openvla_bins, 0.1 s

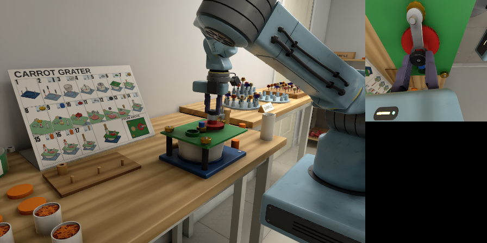R 104 -34 764, -2 96 28, 85 17 -50, 25. Camera 328, 2 -96 -28

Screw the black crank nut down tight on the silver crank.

128 128 128 128 128 128 61
